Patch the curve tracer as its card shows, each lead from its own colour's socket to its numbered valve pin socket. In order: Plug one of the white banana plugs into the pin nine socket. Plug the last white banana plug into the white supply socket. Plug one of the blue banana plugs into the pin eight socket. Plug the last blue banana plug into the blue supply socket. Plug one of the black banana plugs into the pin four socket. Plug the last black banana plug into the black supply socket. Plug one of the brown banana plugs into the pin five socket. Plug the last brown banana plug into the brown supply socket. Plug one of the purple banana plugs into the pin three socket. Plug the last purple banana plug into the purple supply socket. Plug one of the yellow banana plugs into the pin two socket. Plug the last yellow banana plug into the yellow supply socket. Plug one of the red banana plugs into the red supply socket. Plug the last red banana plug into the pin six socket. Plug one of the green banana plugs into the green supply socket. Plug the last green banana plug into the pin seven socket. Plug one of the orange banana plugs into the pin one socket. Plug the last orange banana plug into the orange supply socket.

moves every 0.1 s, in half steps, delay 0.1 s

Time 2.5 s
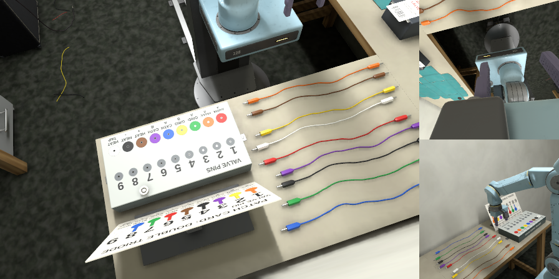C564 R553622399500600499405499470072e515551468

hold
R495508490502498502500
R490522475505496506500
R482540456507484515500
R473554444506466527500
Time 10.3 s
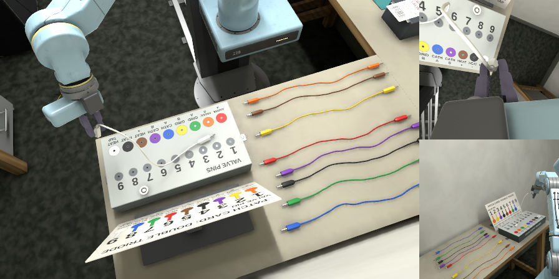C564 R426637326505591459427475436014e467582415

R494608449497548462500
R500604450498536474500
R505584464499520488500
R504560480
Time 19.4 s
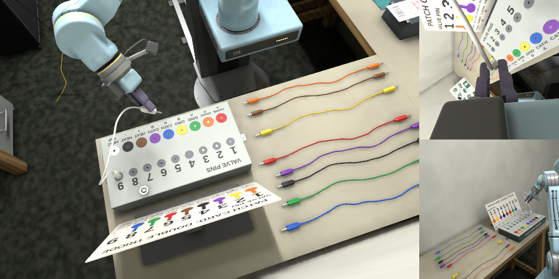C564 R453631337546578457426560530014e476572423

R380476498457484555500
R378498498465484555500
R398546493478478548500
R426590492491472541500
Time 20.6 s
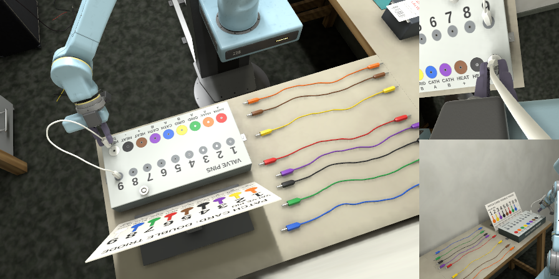C564 R418667333518581444405500470014e455589418

hold
hold
hold
hold
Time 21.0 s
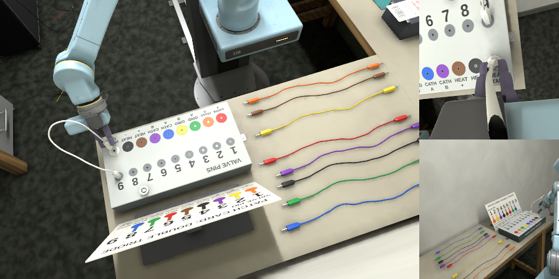C564 R418669333518581444405500470014e454589418

R502506500
R502514500
R502518500
R500518500
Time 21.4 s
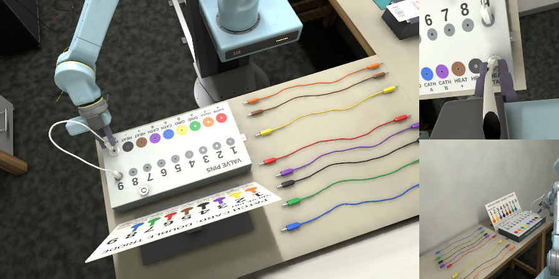C564 R419670333518581444405500470014e454590418

R500520500
R500530498
R502530494502500500500
R503530492502500500500
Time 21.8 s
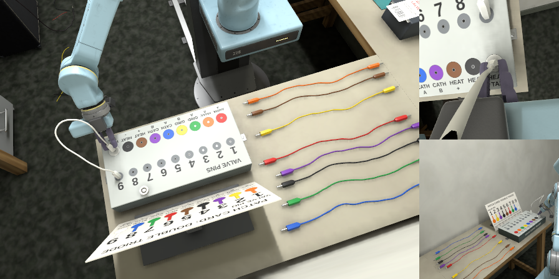C564 R419674333518581444405500470014e453591417

R503528492
R503522492502500498500
hold
hold
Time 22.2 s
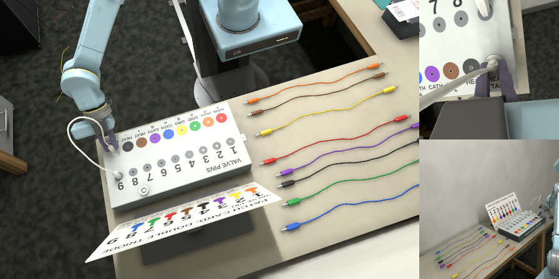C564 R419676333517581445405500470014e452592416

hold
R502508496500500498500
R500500498
R500498500500500500500
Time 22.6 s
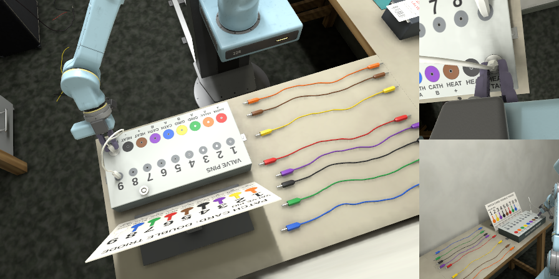C564 R419676333517581444405500470014e452592417

hold
hold
hold
hold
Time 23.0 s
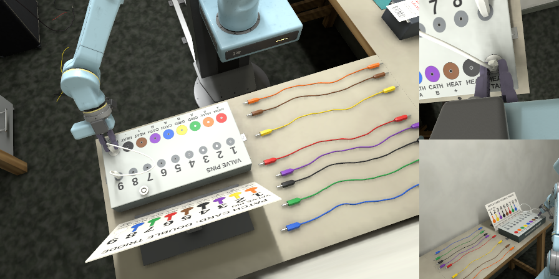C564 R419676333517581444405500470014e452592417

hold
hold
hold
hold
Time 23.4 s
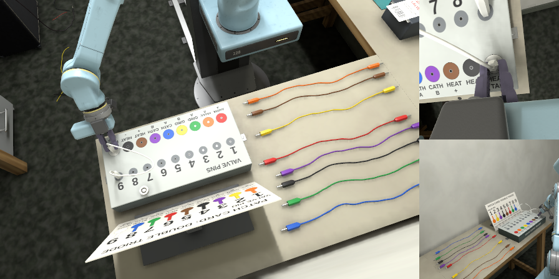C564 R419676333517581444405500470014e452592417

hold
hold
hold
hold
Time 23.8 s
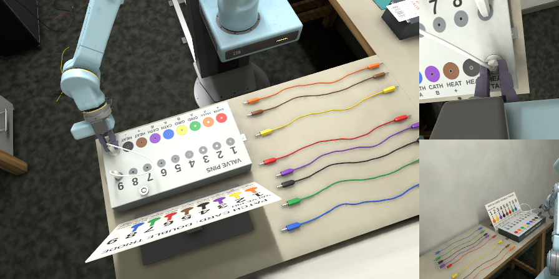C564 R419676333517581445405500470014e452592417

hold
hold
R500496500498500500510
hold
hold
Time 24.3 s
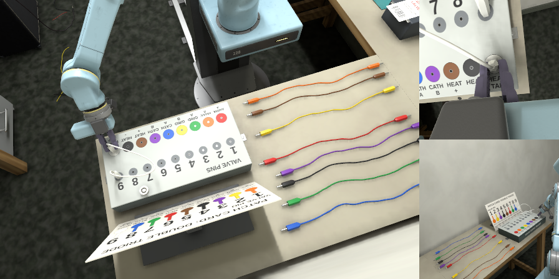C564 R419676333517581444405500470017e452592417

R500502500
R500494504
R499474514
R498448526500500502500
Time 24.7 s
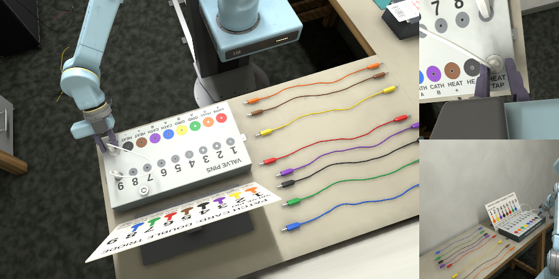C564 R419675334517581444405500470024e452591417

R493420538499500508500
R486398543501498516500e547436536
R487384541506492527500
R501386532513486533500
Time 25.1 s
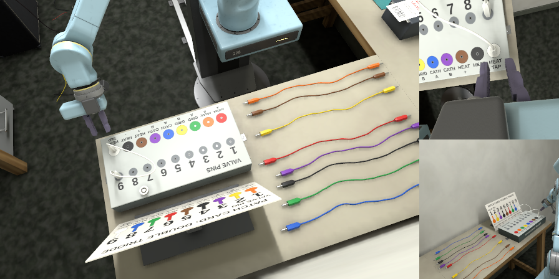C564 R417658341512582444405493470024e459581424

R528394526519480534500
R561422519523472532500
R594474508532464527500
R617514498538458521500
